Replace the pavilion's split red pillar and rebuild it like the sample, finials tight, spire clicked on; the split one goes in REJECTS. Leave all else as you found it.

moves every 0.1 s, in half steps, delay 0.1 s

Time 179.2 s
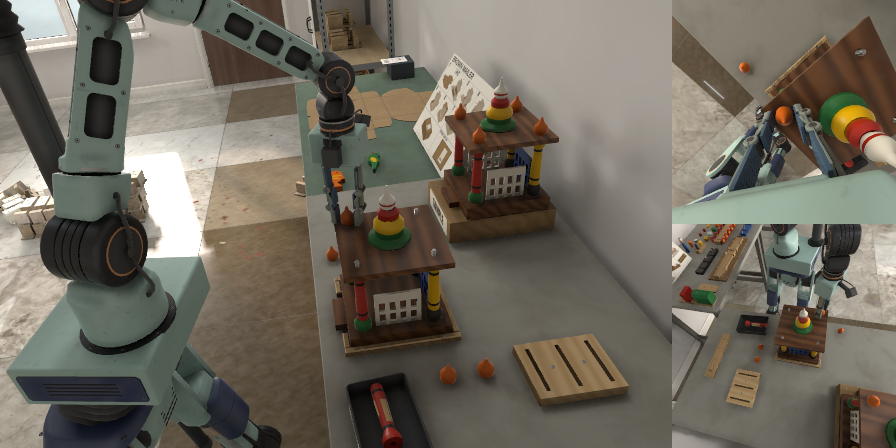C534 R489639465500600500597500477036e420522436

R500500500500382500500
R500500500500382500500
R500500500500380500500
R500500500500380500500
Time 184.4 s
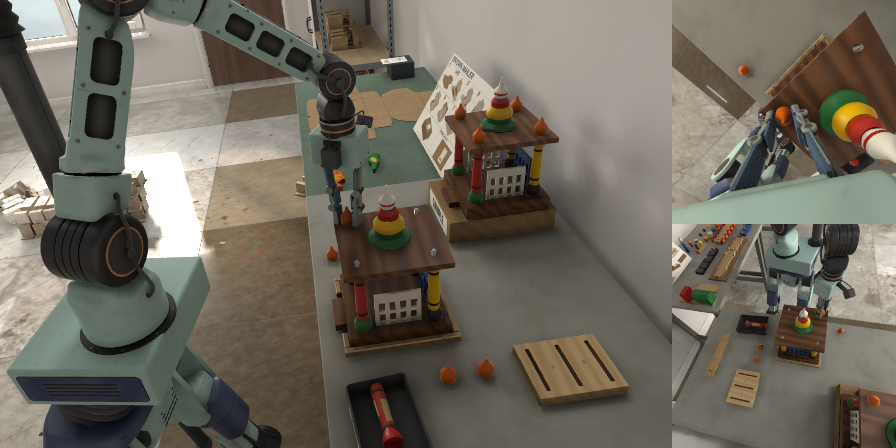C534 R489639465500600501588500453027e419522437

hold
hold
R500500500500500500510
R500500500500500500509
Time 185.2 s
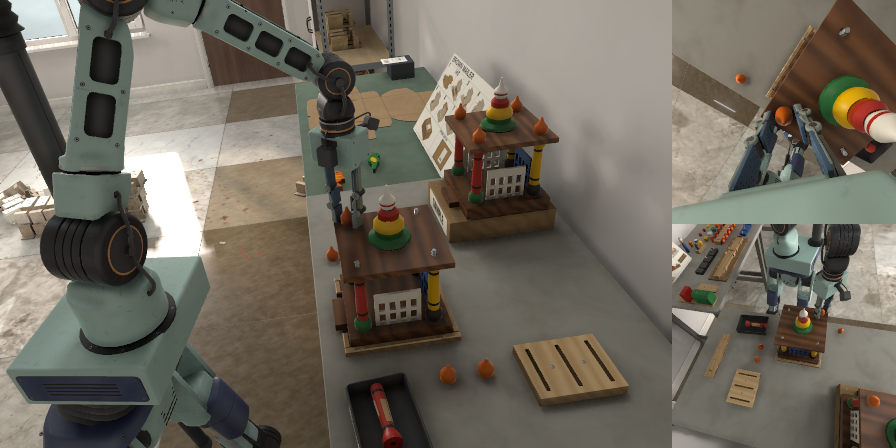C534 R489639465500600500583500444036e419522438

R500468500500496500500
R496446503500474500500
R494436513500448500512
R479454550500424500500
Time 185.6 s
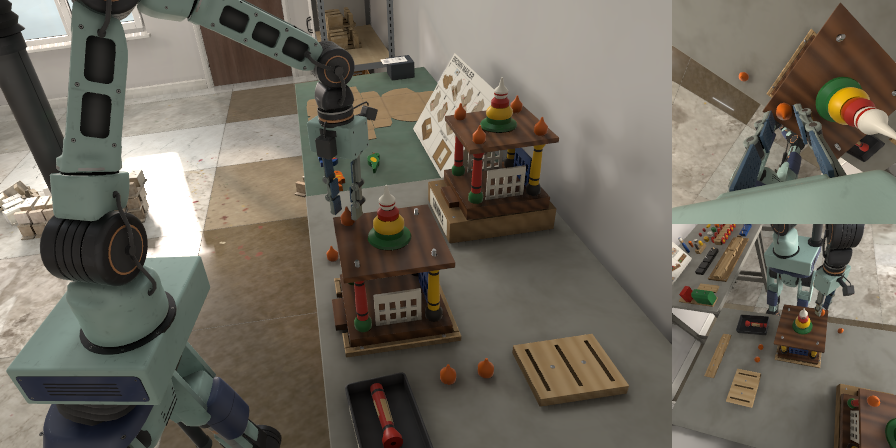C534 R489633465500600500587500451036e417520434

R464482584500406500500
R456502601498398500500
R458514599500396500500
R464534584500394500500
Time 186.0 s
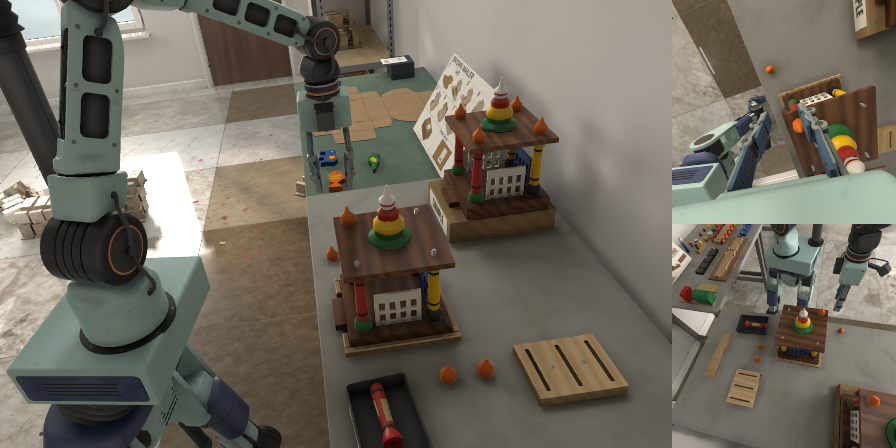C534 R482627480500600500599500515048e416520434

R473554565500394500500
R484580543502394500500e523526535
R493600521502394500500
R497612507502396500500
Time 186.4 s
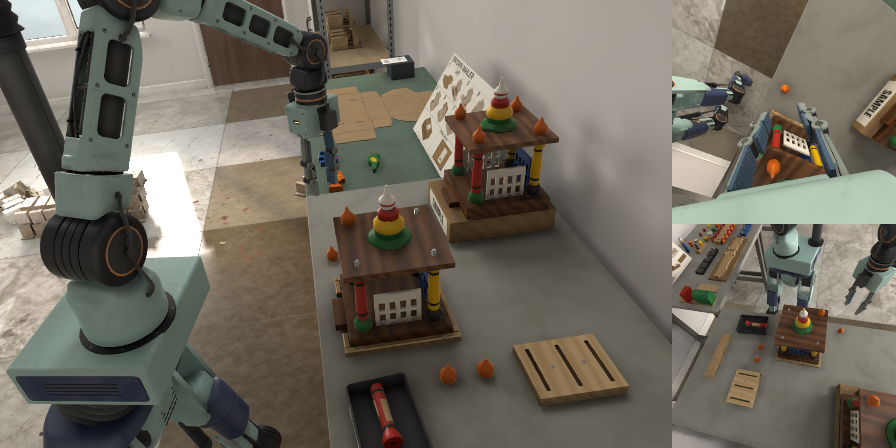C534 R476638495500600499557501582048e420525442

R500616502502400500500
R502614500502420500500
R502604500502440500500
R500578498500462500500
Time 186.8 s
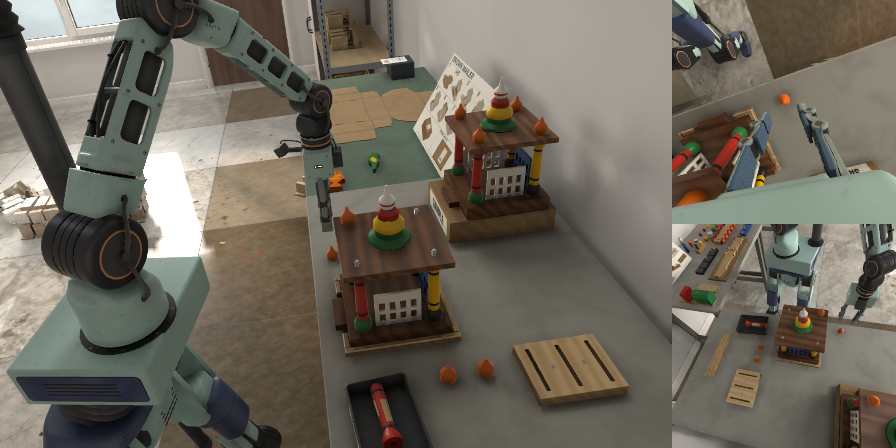C534 R475663496500600500489500599048e430533449

R500546498500480500500
R500520500
hold
hold
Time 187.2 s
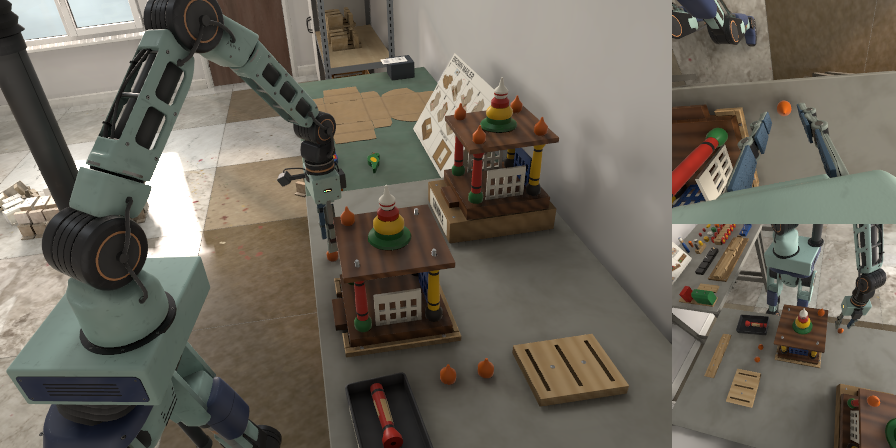C534 R475675496500600500470500595048e436539453

hold
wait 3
R500508500
R502520500
R502532500
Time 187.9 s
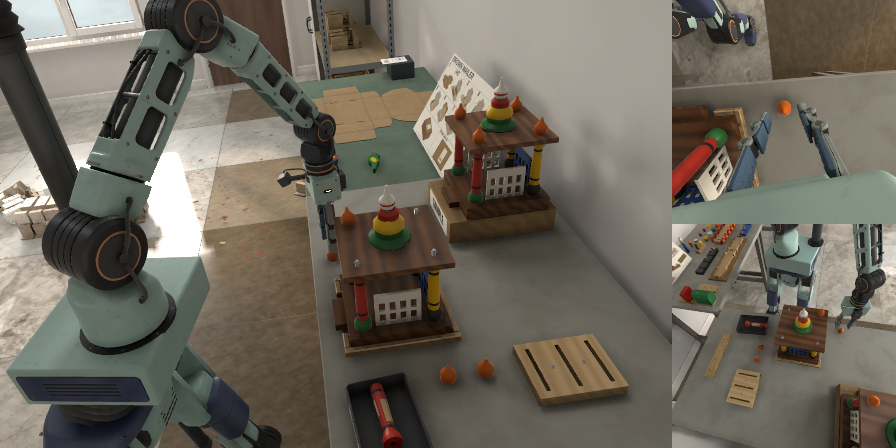C534 R475676496500600500471500596048e436539453

R502540500
R500534500502500498500
R500522500502500498472
R500510500
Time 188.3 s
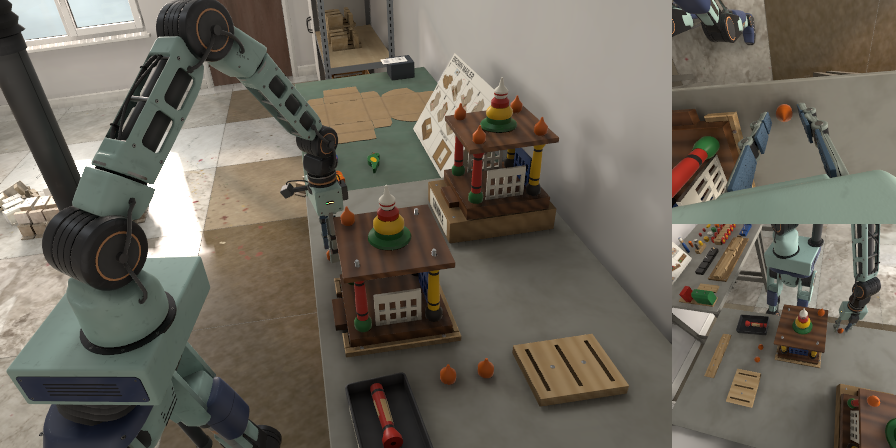C534 R476683496500600500471500596048e438543456

R500506500
R500504500
hold
hold
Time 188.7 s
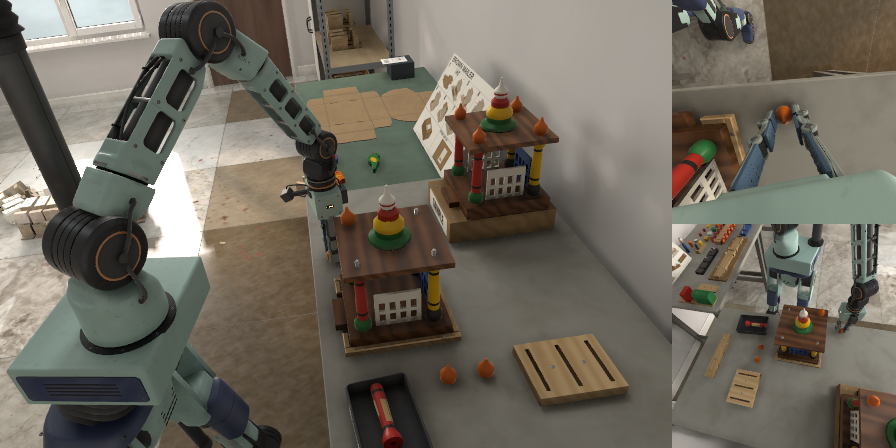C534 R476685496501600500471500596027e439544456

hold
R500502500500500500490
hold
hold
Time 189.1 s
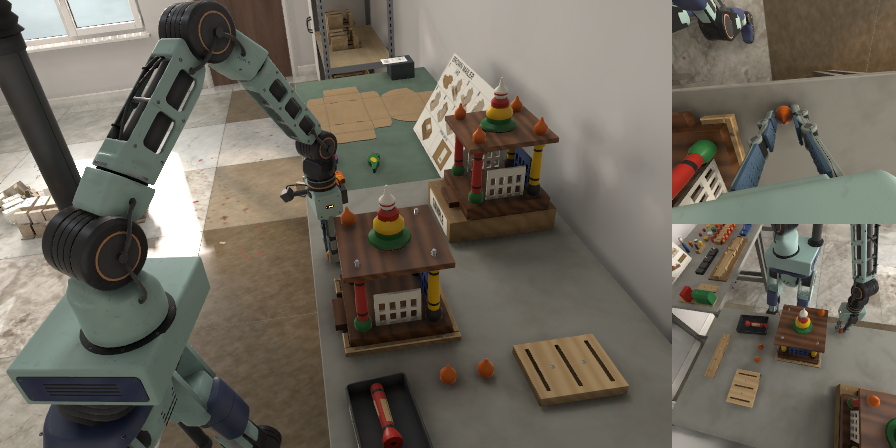C534 R476685496501600500471500596027e439544457

R500488500500492500500
R500468500500480500500
R500436500498452500500
R500412498498422500500
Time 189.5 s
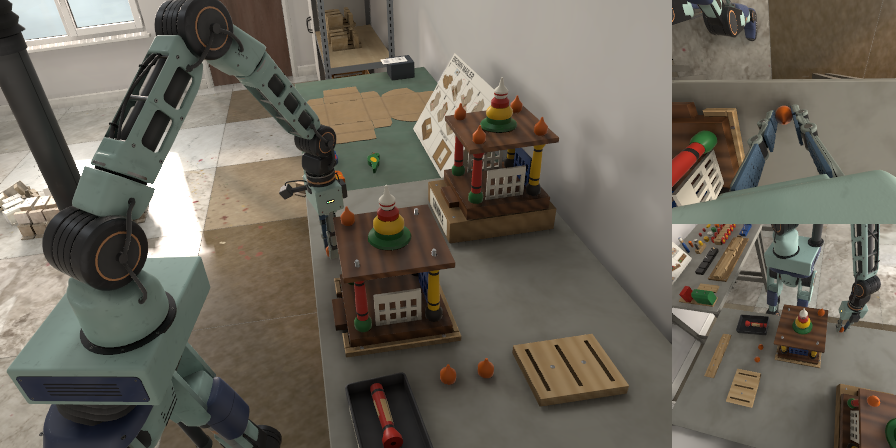C534 R476680496501600501460500591027e438542455

R500396498498402500500
R500390498498394500500
R504394497498394500500
R511402492498394500500
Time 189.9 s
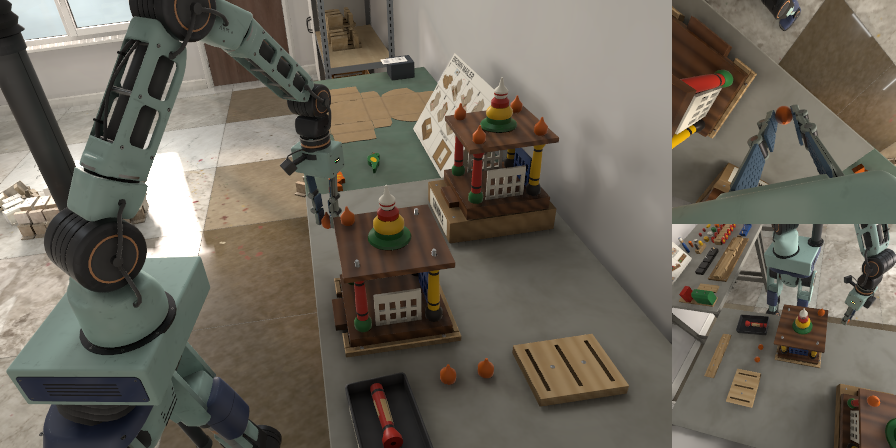C534 R475657496501600501408501540027e437531441

R520414485498392500500e501476451
R529426480498392500500e506482457
R542440472498392500500e514490459
R553452462496390501500
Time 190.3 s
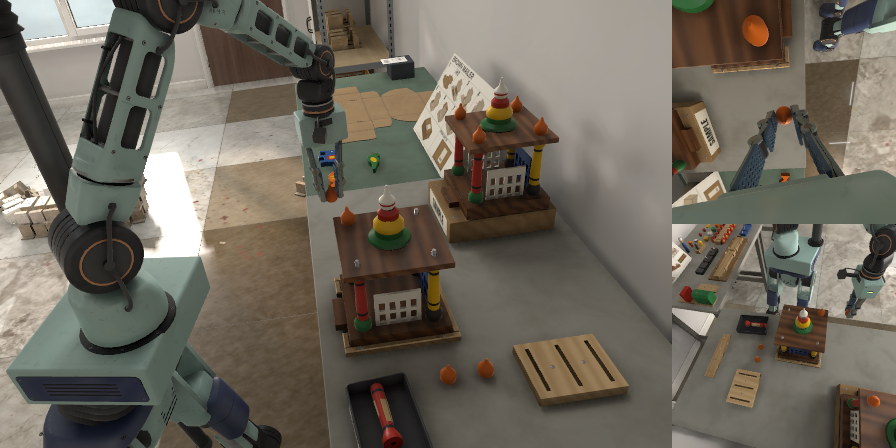C534 R481639492501600501408501461027e437525430

R566468454498390500500
R575480448498392500500
R583492443498392500500
R590496438498392500500
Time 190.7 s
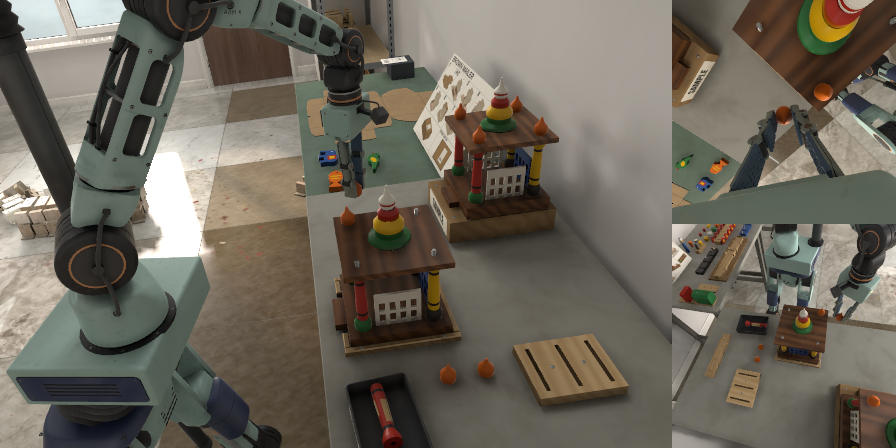C534 R496633482501600500466500406027e443525421

R590500438500396500500
R583500443500402500500
R562500456500424498500
R539502474500452498500
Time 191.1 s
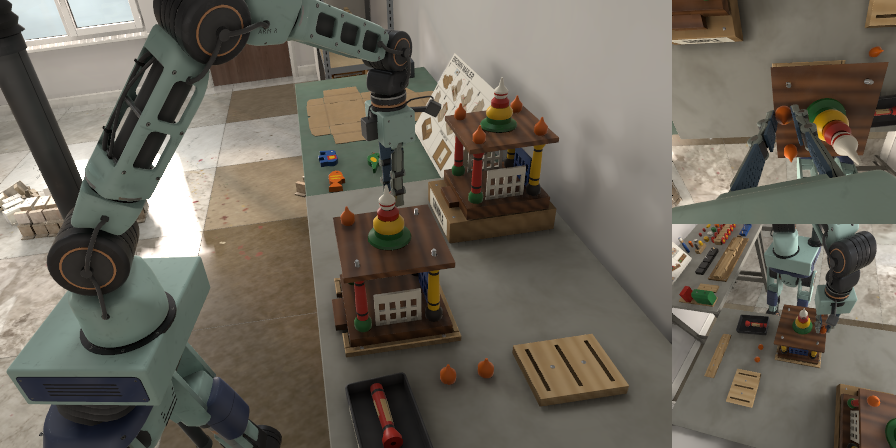C534 R514632469500600500539500408027e454530412

R517500489500478498500
hold
R500500500
hold
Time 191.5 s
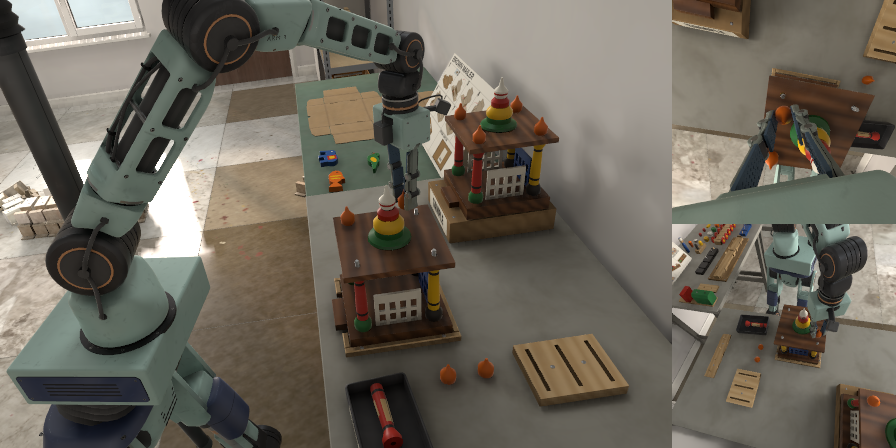C534 R518632467501600500553500415027e457532409

hold
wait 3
R508504503
R519506507
R525508508498498502500
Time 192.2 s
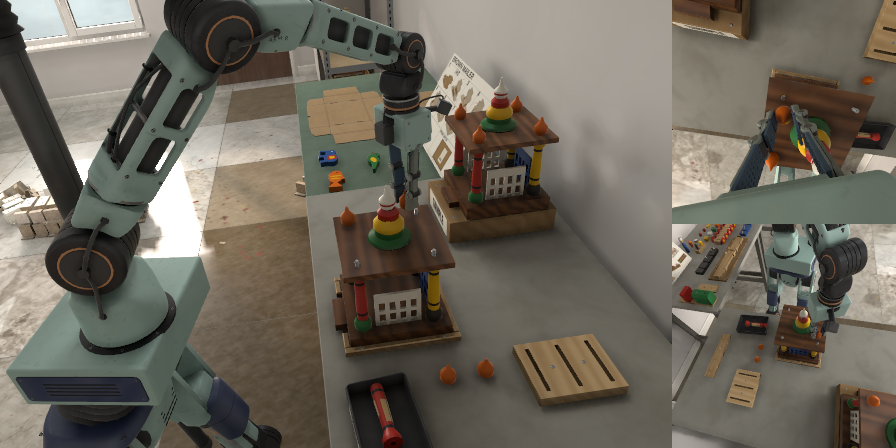C534 R519633467501600500552500415027e458532410

R523510507
R515512504
R504512501
R500512502
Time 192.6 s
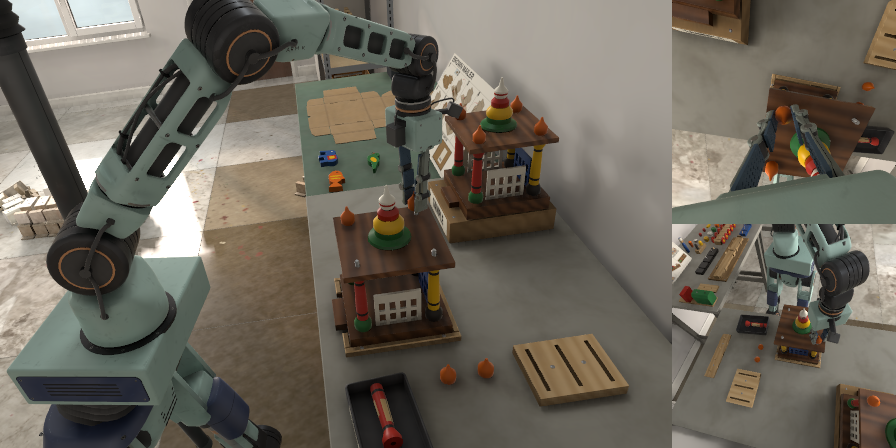C534 R523635468499600500553500415027e462537412

R500512500
R500514500
hold
hold
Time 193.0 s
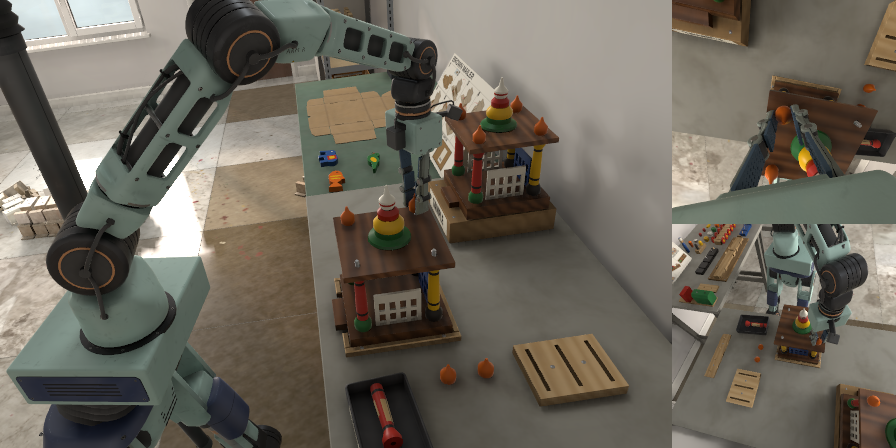C534 R523637469500600500553500415027e462537412

hold
R496506499
R496510499500510500500
R496512499500550500500
R496512499500594500500
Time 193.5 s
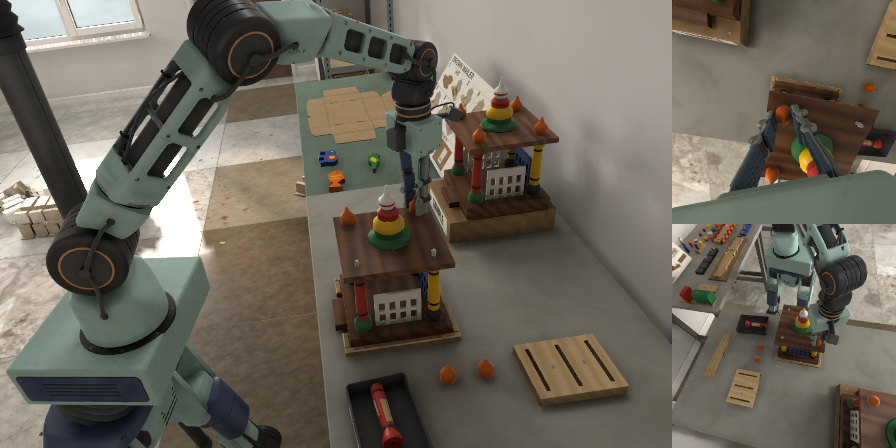C534 R523637469501600500551500414027e463537412

R496512499500616502500
R496512499500622502500
R495512497500620502500
R495512497500620502500e484496531
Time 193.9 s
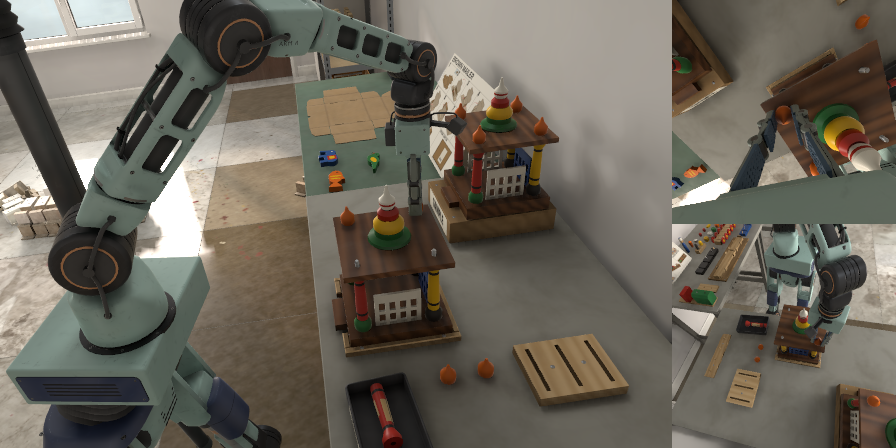C534 R523638469501600500475501403027e459535417

R495512497500622502500e483496533
R495512497500622502500
R495512497500622502500
R495510497500620502500
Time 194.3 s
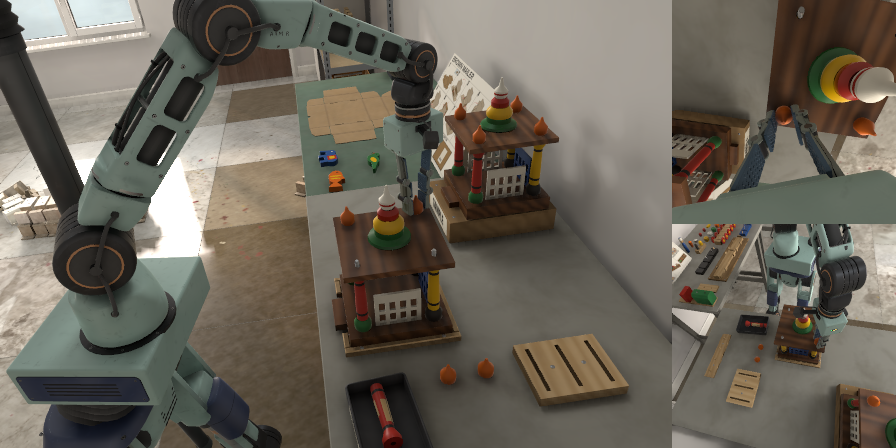C534 R523638469501600501409501459027e456534422

R495510497500620502500
R495510497498622502500
R493510497498620502500
R493510497500622502500
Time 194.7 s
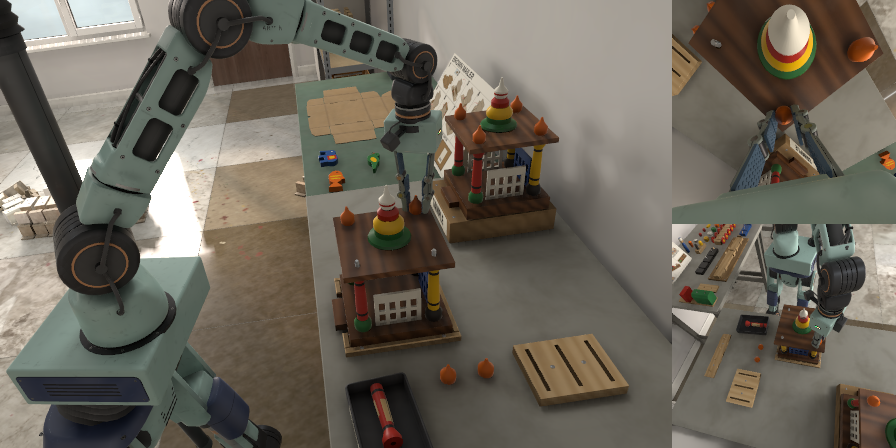C534 R524638469501600501411501546027e453534427

R493510497500620502500
R493510497501620504500
R493510497501620504500e489508532
R493510497500620502500
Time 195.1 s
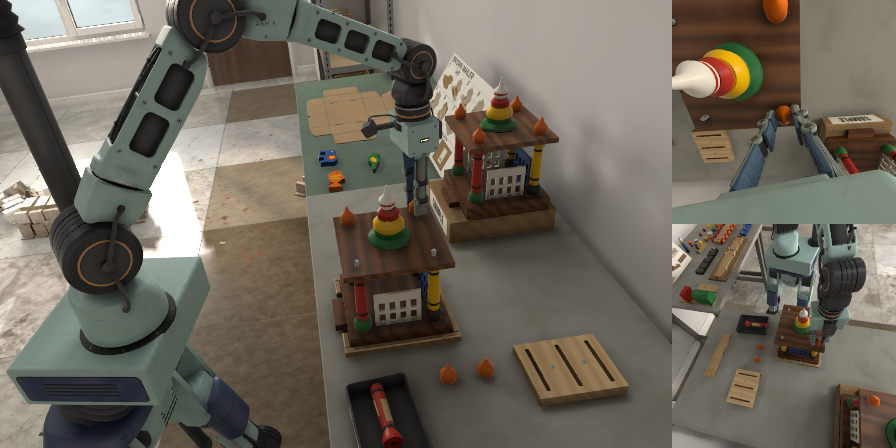C534 R524638469501600500481500598027e450534433

R493510497500622502500
R493510497500620502500
R494510499500620502500
R494510499500620502500
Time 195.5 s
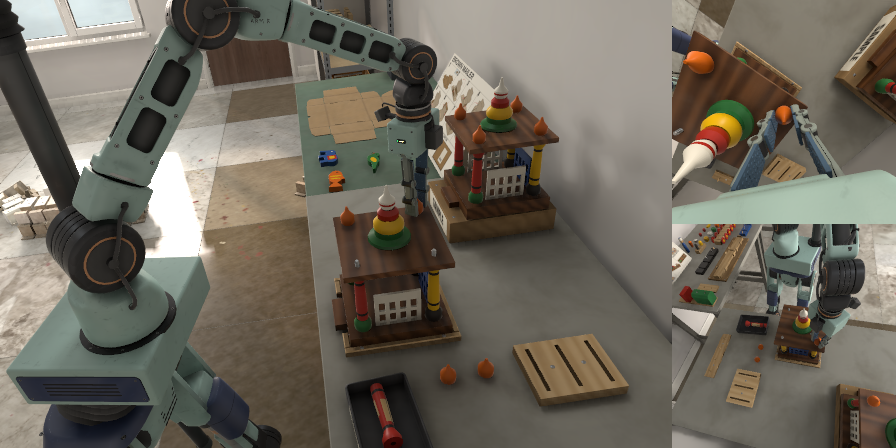C534 R524638468501600500565500576027e447535439

R494510499502620502500
R494510499502620502500
R494510499500620502500e485516537
R494510499498610502500
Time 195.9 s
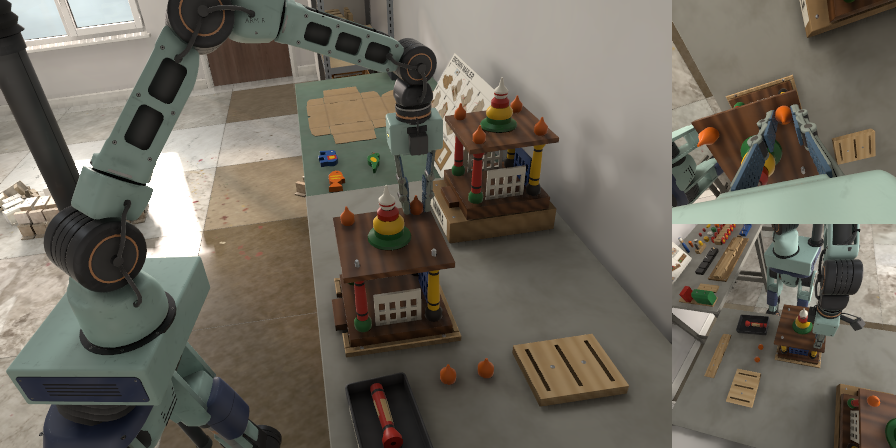C534 R524638468501600501600499496027e444537444

R494510499498572502500
hold
hold
hold
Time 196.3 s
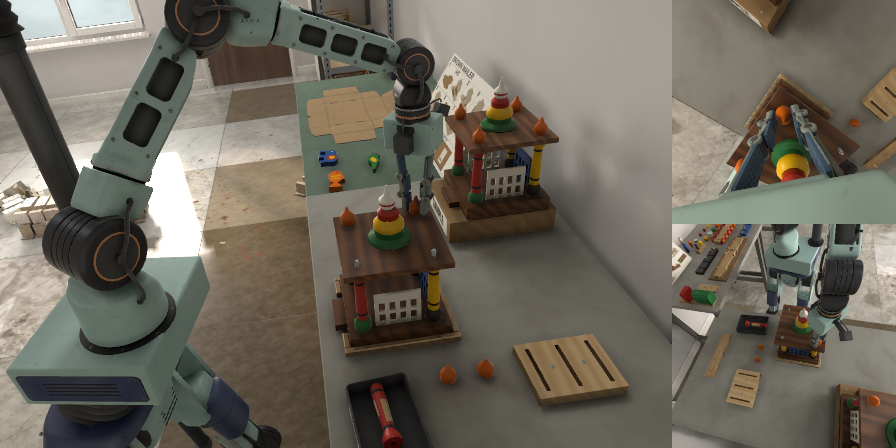C534 R523638468501600500584499446027e442539449

R500500500500500500500
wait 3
R498504500498452502510
R496508499498402502509
R498506498500382502500
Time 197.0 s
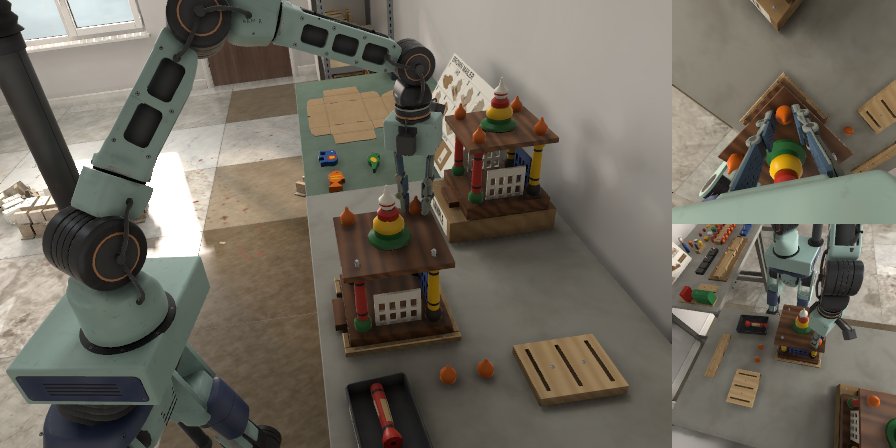C534 R523639468500600500595500469035e442539448

R498502498500382500500
R500500500500380500500
R500500502500380500500
R500498500500382500500
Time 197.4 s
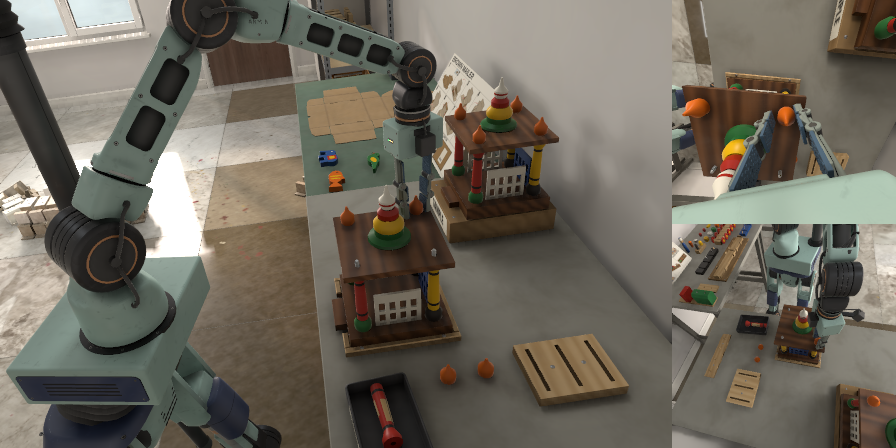C534 R523639468500600500584500555036e446536441

R500498498500382500500
R500500500500382500500
R500500502500382500500e511496480
R500500500500382500500
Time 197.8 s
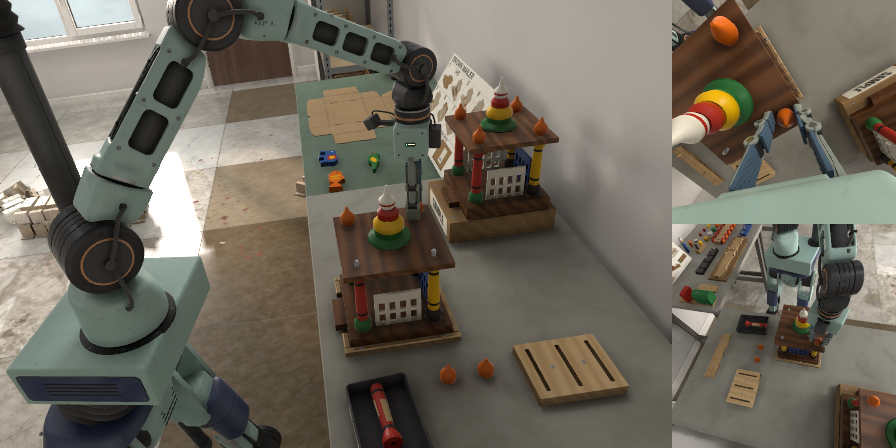C534 R523639468500600500510500600036e449534435

R500500500500380500500
R502500498500380500500
R500500500500382500500
R500500500500382500500
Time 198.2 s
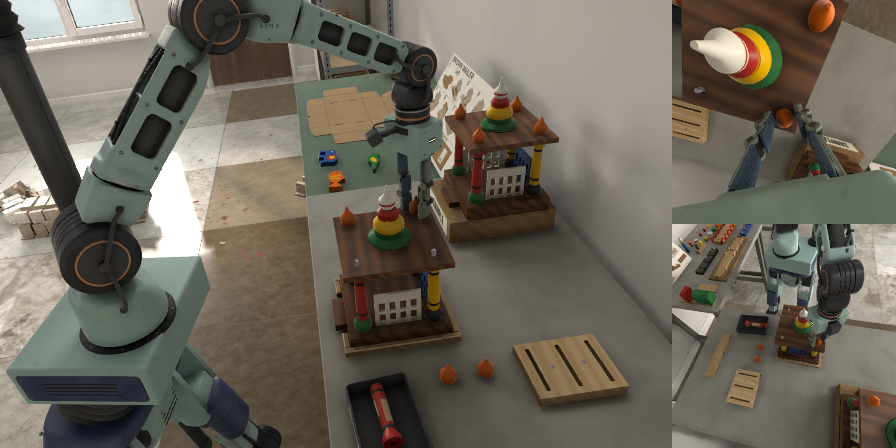C534 R523639468500600500428500569036e451534430

R500500500498380500500
R500500500498380500500
R500500500500382502500
R500500500500382502500
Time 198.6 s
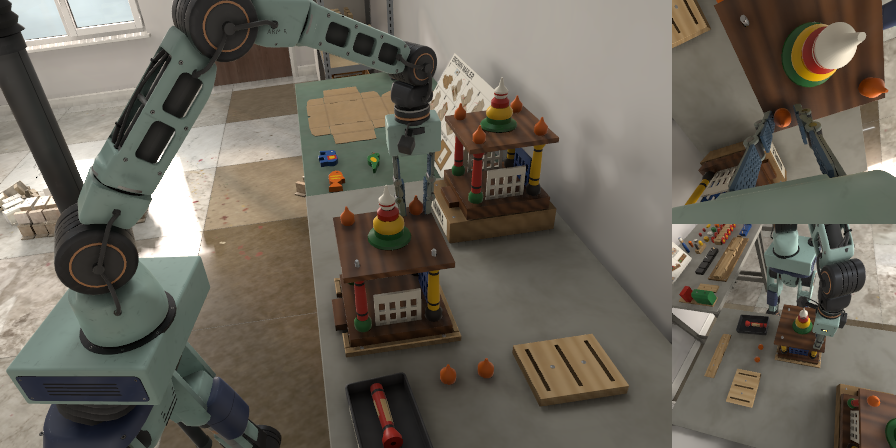C534 R523639468500600500401500487036e455534424

R500500500500380500500e511504480
R500500500500382500500
R500500500500382500500
R502500500500382500500
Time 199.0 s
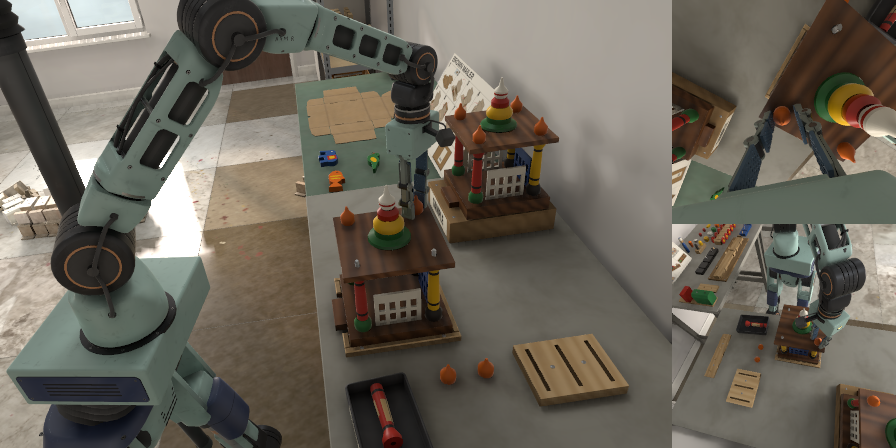C534 R523639468500600500449500414036e458535419

R500500500500382500500
R498500500500382500500
R498500500500390500487
R500500500500436500500
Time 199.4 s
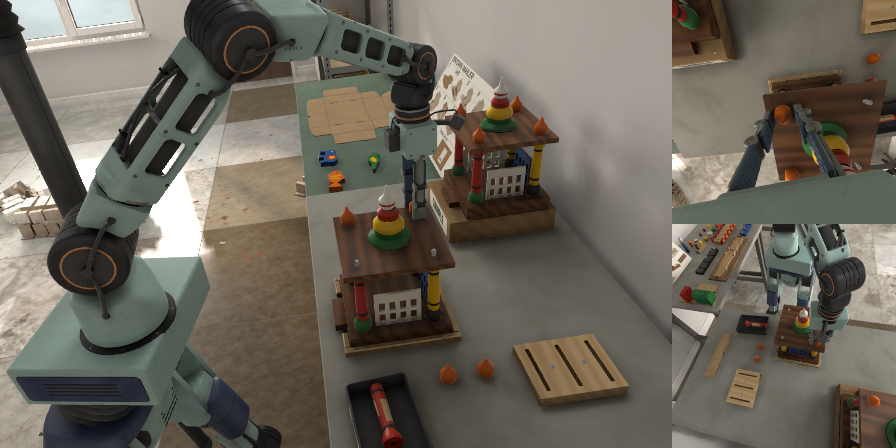C534 R523639468500600500535500406036e461536414

R502500500500490500500
R500500500500552500500
R500500500500596500500
R500500500500616500494
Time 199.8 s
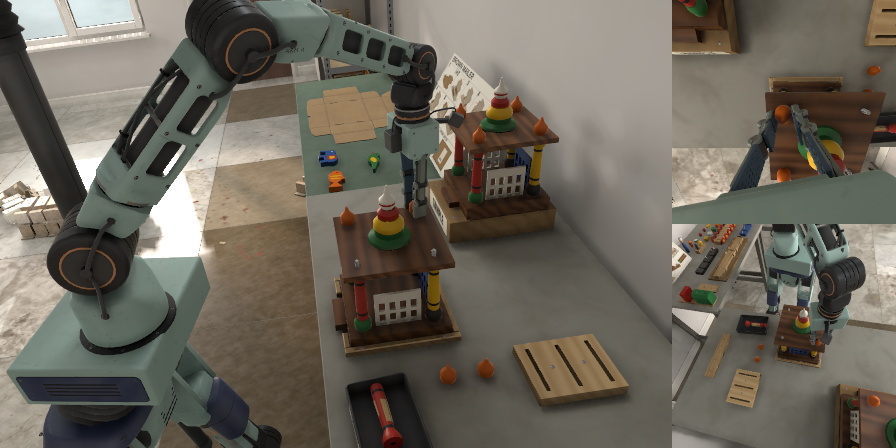C534 R523639469500600500526500404027e462537413

R502500500500618500500
R502500498500620500500e482490529
R501500496500618500500
R501500496500618498500
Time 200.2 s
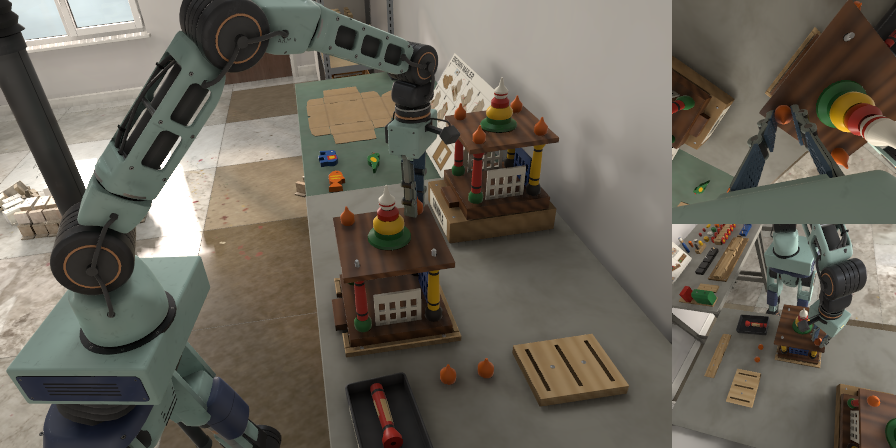C534 R523639469499600500442500419027e459535419

R499500494500618498500
R499500494500618500500
R499500494498618500500
R497500494498620500500
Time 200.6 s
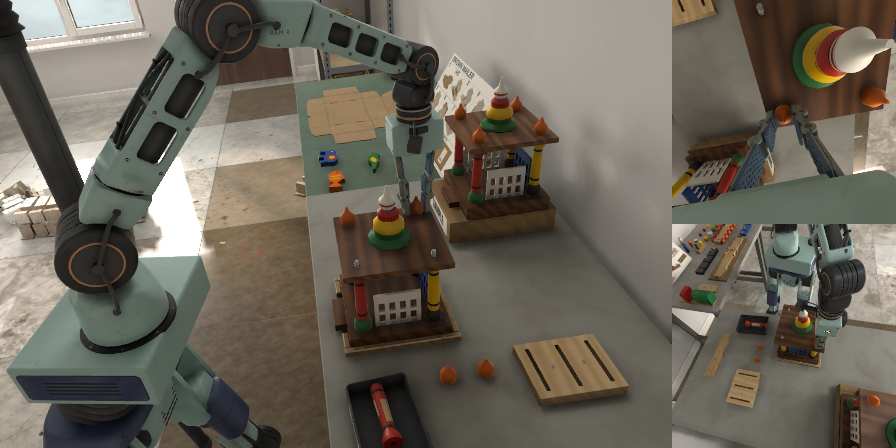C534 R524639469500600501400500495027e455534424

R495500495498618500500
R495500495500618502500
R493500495500618502500e482502529
R493500495498618502500
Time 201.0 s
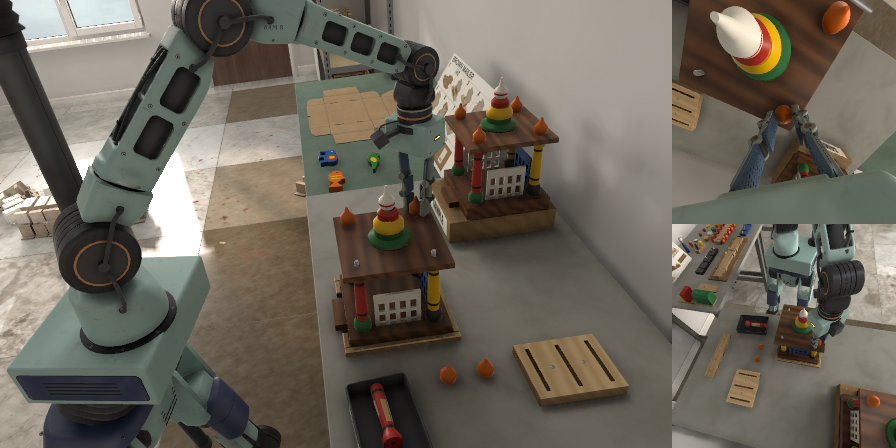C534 R524639469501600501433500574027e453534429

R492500497498618502500
R492500497500618502500
R492500499500618502500
R492500499500616502500
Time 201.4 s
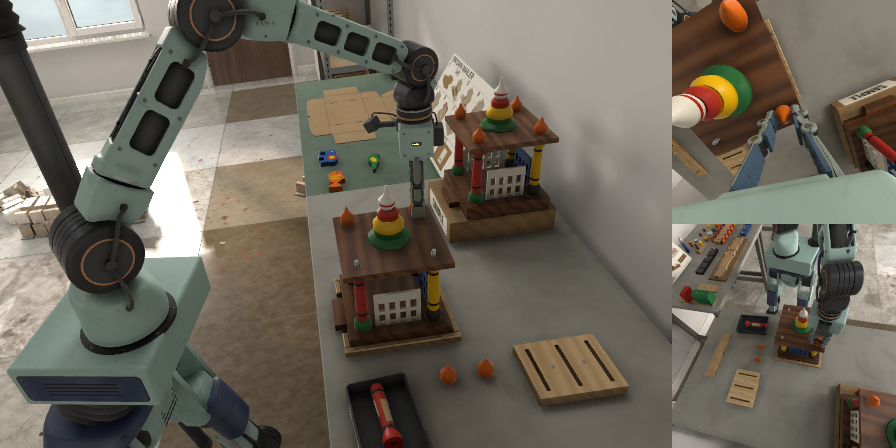C534 R524639468501600500516500599027e449534435

R492500501500618502500
R492500503500620502500
R494500503502618502500
R495500505502618502500e485512533
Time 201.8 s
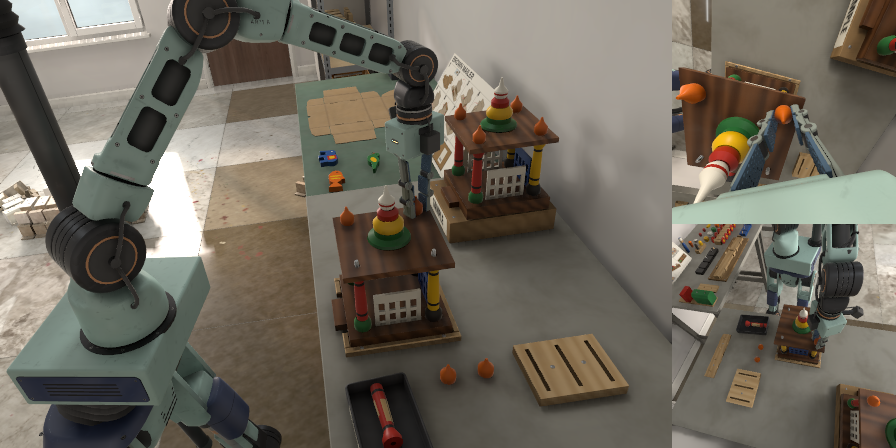C534 R524639468500600499587500549027e446536440

R497500507502618502500
R497500507500618500500
R499500506500610500500
R501500506500568500500
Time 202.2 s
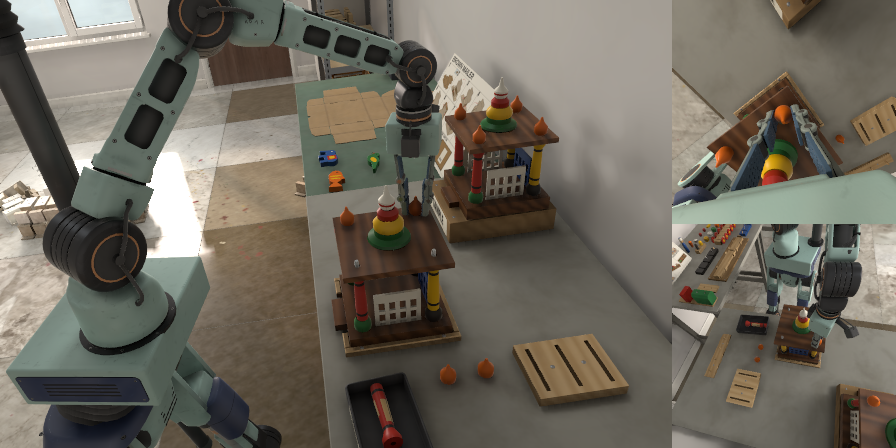C534 R523639468500600500593500463027e443538447

R501500506500522500500
hold
R503500506502500500500
hold
R500500500500500500500
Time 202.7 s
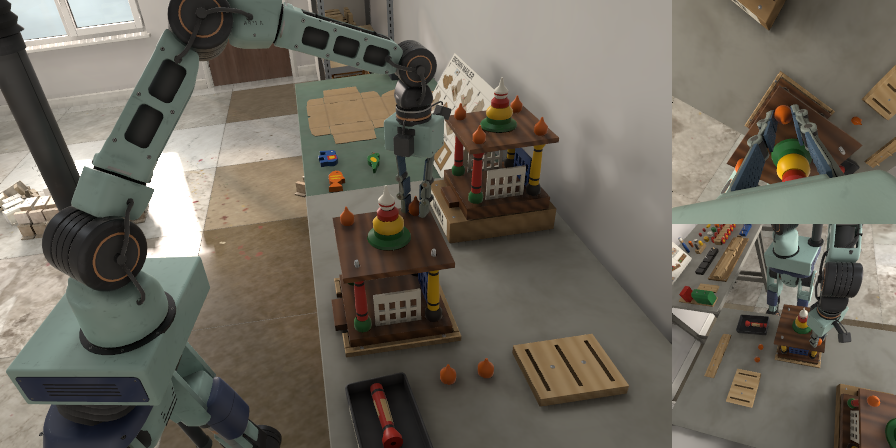C534 R523639468499600499584500445027e443540449

hold
hold
hold
R501500504502448500510
R503500506502398500509
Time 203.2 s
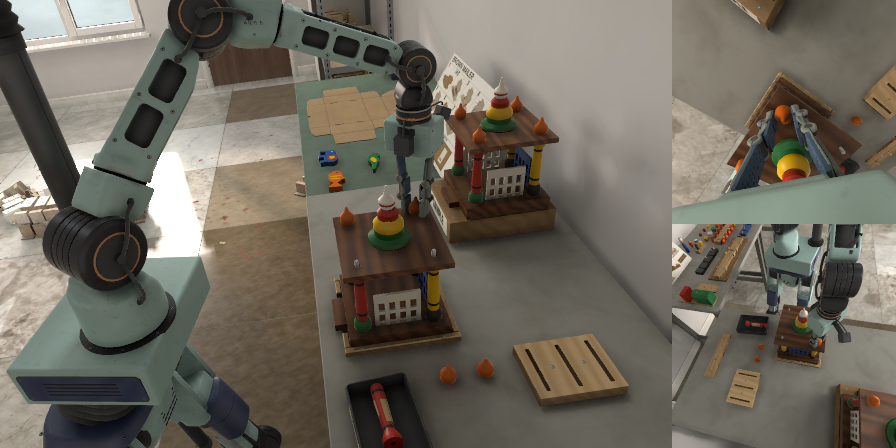C534 R523639468500600499584500445027e443540449

R500500502500380500500
R500500500500380500500
R500500500500382500500
R500500500500380500500
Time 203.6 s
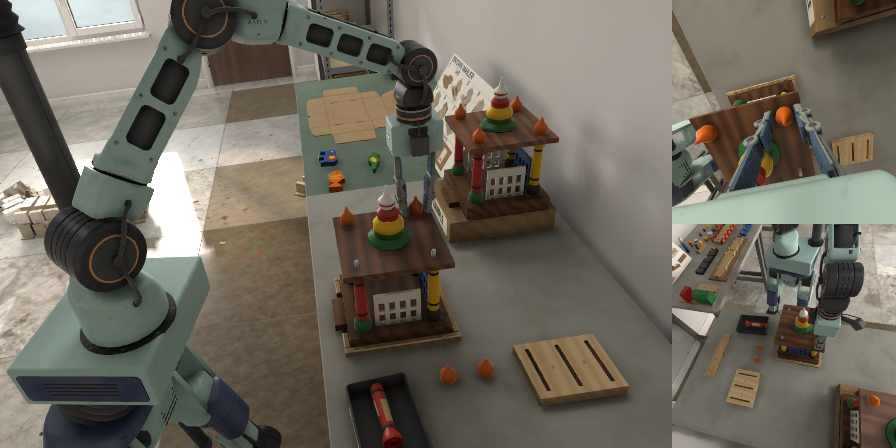C534 R523639468500600500597500524036e445537443

R500498500500382500500
R500500498500380500500
R500500498500380500500
R500500500500382500500
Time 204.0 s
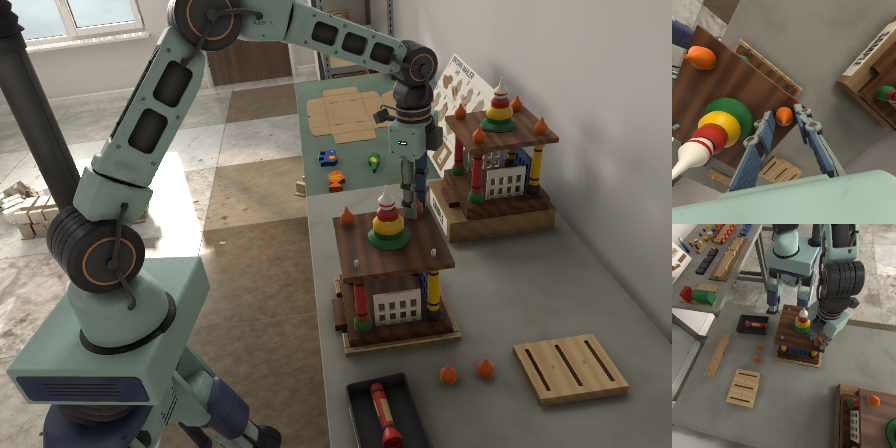C534 R523639468500600500541500591036e448535437

R500500500500384500500e509498480
R500500500500382500500
R498500500500380500500
R500500500500382500500
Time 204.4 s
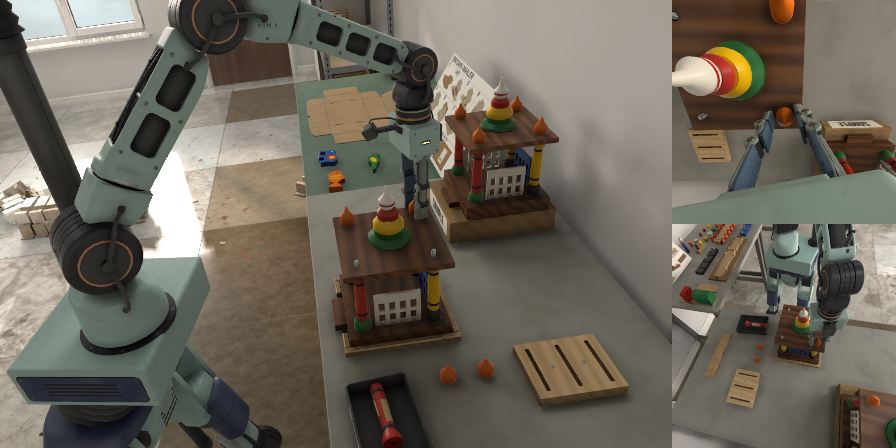C534 R523639468500600500455500589036e451534431

R500500500498380500500
R500500500498382500500
R500500500500382502500
R500500498500382502500
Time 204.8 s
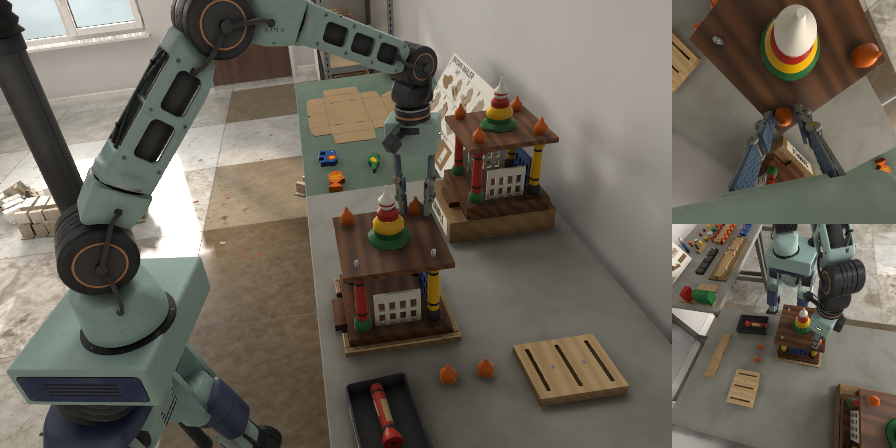C534 R523639469500600500402500520036e454534426

R500502500500382500500
R498502500500382500500
R500500500500380500500
R500500500500382500500
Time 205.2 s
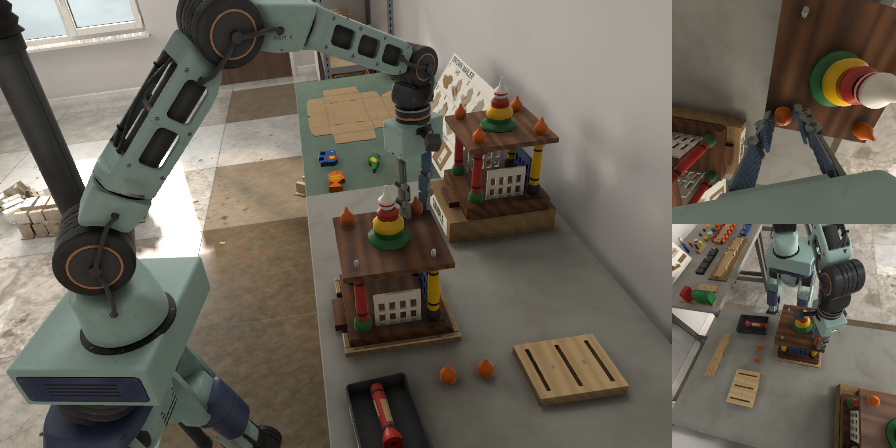C534 R523639469500600500423500436036e457535420

R500500500500382500500e513504482
R498500500500380500500
R498500500500380500500
R500502498500390500487
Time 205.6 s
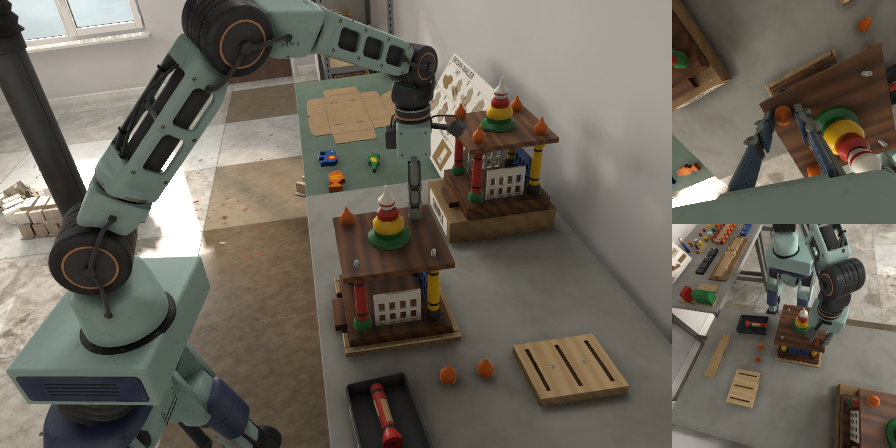C534 R523639469500600500502500400036e460536415

R502500500500436500500
R500500500500490500500
R500500500500552500500
R500500500500598500500
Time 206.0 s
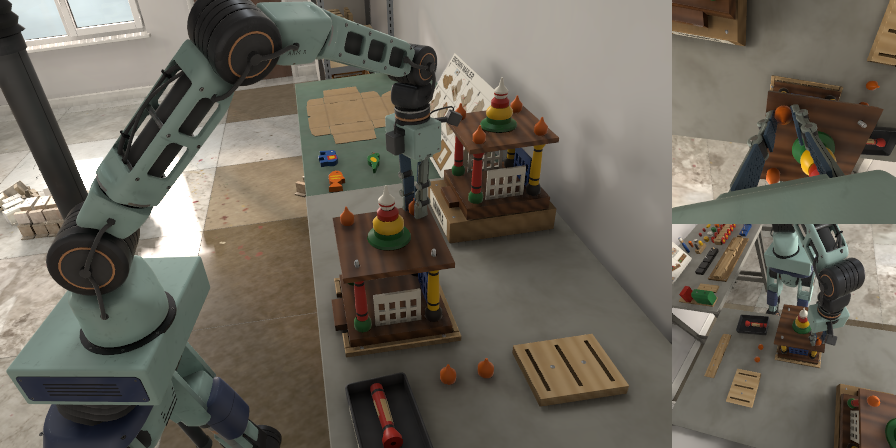C534 R523639468500600500549500413027e463537412

R500500500500616500494
R500500498500618500500
R500500498500616500500
R499500496500620500500
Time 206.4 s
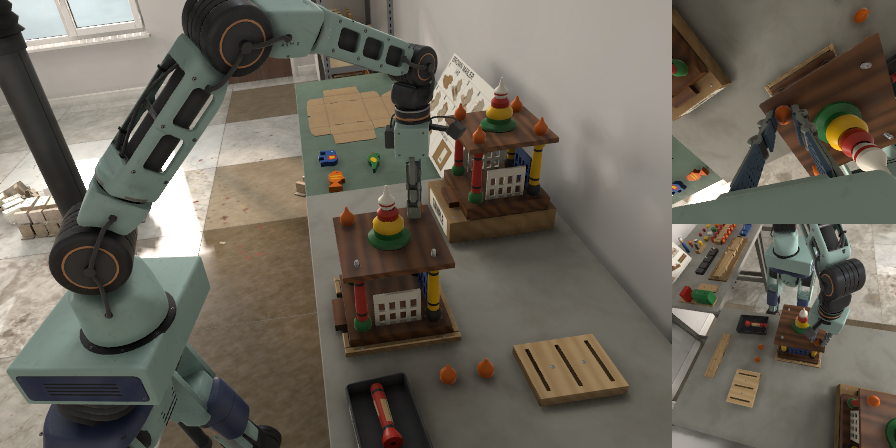C534 R523639469500600500472500404027e460535417

R499498496500620500500
R499498494500620500500
R499498494500620500500
R497498492498618500500e480494529
